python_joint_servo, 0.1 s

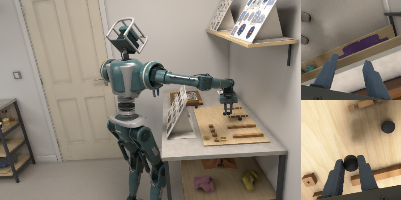R joints 67 73 -82 77 -93 75 -33, 439 -525 91, 0 0 -100, 59 -81 0, 23. L joints 77 40 -95 84 -98 76 -42, 512 221 82, 0 -1 -100, 100 5 0, 43. Torso joints 466. Base. Camera -999 -1233 770, 66 67 -33, 68 -72 -11
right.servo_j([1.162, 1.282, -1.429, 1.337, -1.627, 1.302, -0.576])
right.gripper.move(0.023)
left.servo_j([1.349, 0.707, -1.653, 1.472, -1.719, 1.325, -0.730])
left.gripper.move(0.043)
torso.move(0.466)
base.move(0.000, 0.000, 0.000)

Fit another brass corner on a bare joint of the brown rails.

right.gripper.move(0.014)
base.move(0.000, 0.000, -0.021)
